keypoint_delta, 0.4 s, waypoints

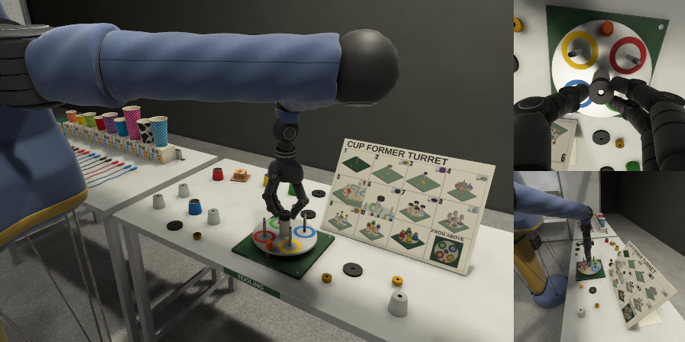R 81 581 999, 1 100 -1, -85 2 53, 27, tips 0 -25 176, 15 24 177, -15 24 178. Base. Camera 710, -1 40 91, 100 2 0

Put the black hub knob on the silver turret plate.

R498500499468501493533501505t500511496i500491497m500490497
